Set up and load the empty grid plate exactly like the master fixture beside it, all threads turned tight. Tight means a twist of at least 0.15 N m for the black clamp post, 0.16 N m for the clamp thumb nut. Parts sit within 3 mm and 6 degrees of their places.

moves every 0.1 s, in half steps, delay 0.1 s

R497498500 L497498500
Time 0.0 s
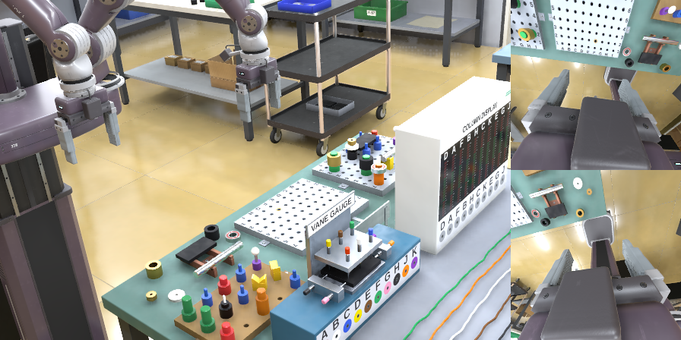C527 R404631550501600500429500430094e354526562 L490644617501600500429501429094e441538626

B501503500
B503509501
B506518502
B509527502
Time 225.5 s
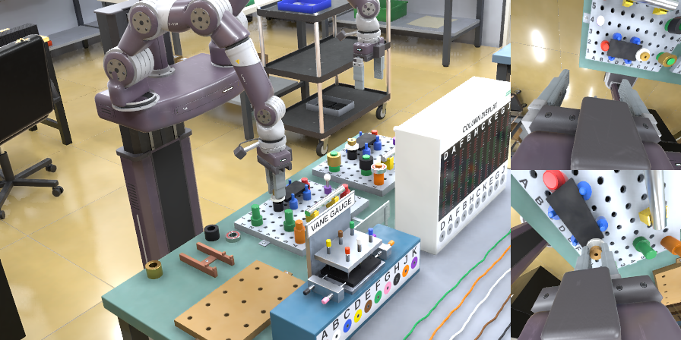C527 R496701614500600499528499404022e464583629 L571666712501600500433500426094e521561719

R497500498498612499500
R497500498500614500500
R497500498500614497500
R497500498498614499500
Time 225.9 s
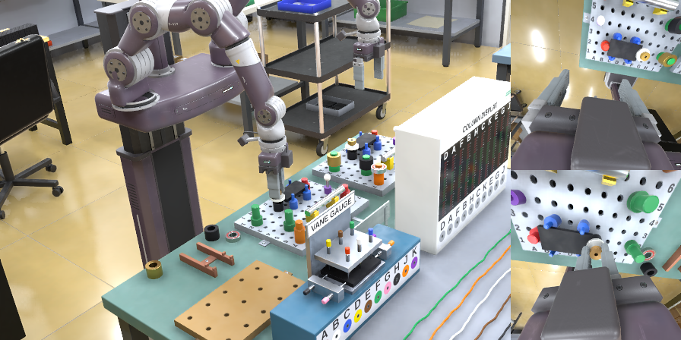C527 R496701614501600499444500417022e464583629 L571666712501600500433500426094e521561719

R497500498500614500500
R497500498498614499500
R497500498498614499500
R497500498501612498500
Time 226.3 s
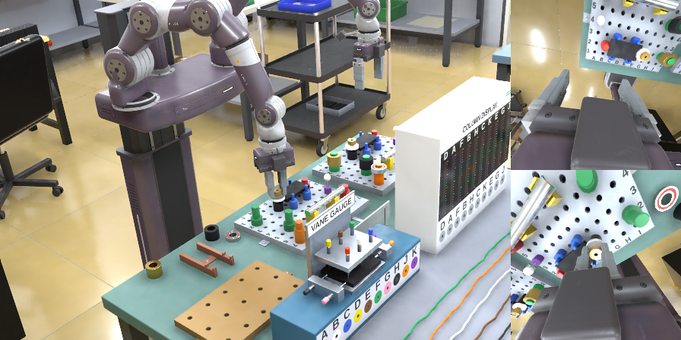C527 R496702614500600499400500490022e464583629 L571666712501600500433500426094e521561719

R497500498498612499500
R497500498498614499500
R497500498498614499500
R497500498498614499500
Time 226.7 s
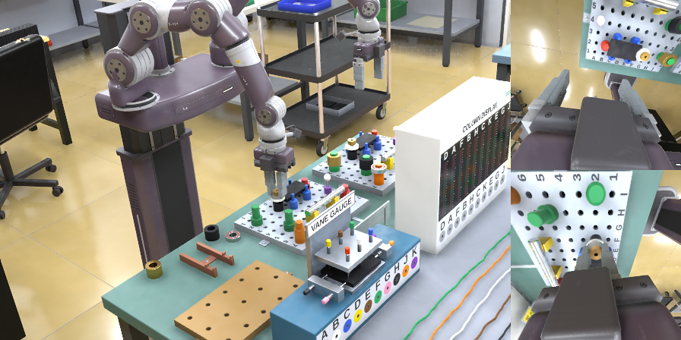C527 R496702614500600499429501570022e464583629 L571666712501600500433500426094e521561719

R497500498500612497500
R496500499498612499500
R496500499498602499500
R496500499498562499500
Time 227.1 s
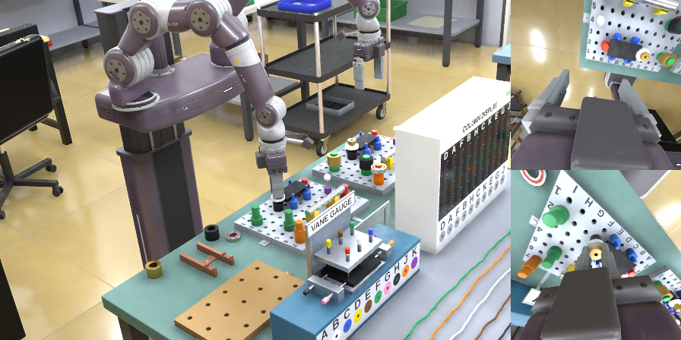C527 R496702614501600500504500600022e464583629 L571666712501600500433500426094e521561719

hold
hold
R496500499500500500510
hold
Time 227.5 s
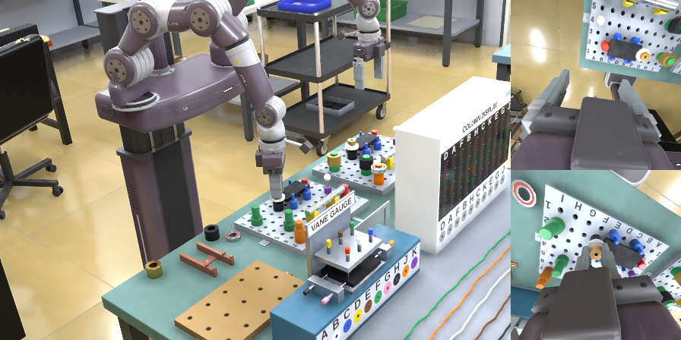C527 R496702614500600500514500599032e464584629 L571666712501600500433500426094e521561719

hold
R498498499498468499500
R498498499498422499500
R497498500500394500500
